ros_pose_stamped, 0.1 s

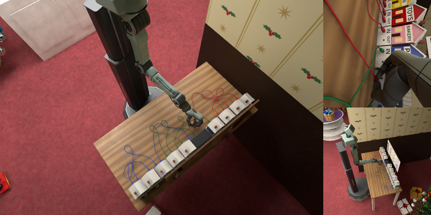R 578 -88 36, 37 -56 -74, 83 56 0, 0, tips 21 42 129, 24 68 131, 8 53 77, -13 50 69. Base. Camera 691 -550 1485, -26 28 -92, 80 60 -4
pose: {position: {x: 0.5779, y: -0.0885, z: 0.0363}, orientation: {x: 0.437, y: 0.825, z: -0.169, w: 0.316}}
gripper: {position: 0.0000}
thumb: {thumb_x: 0.0212, thumb_y: 0.0416, thumb_z: 0.1286}
index: {index_x: 0.0243, index_y: 0.0683, index_z: 0.1315}
middle: {middle_x: 0.0082, middle_y: 0.0525, middle_z: 0.0767}
ring: {ring_x: -0.0134, ring_y: 0.0503, ring_z: 0.0685}
base: {forward: 0.0000, left: 0.0000, turn_left: 0.000}

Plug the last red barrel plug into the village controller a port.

pose: {position: {x: 0.5761, y: -0.0869, z: 0.0532}, orientation: {x: 0.384, y: 0.851, z: -0.166, w: 0.318}}
gripper: {position: 0.0004}
thumb: {thumb_x: 0.0232, thumb_y: 0.0516, thumb_z: 0.1236}
index: {index_x: 0.0263, index_y: 0.0583, index_z: 0.1255}
middle: {middle_x: 0.0082, middle_y: 0.0545, middle_z: 0.0758}
ring: {ring_x: -0.0134, ring_y: 0.0523, ring_z: 0.0675}
base: {forward: 0.0002, left: 0.0000, turn_left: 0.000}
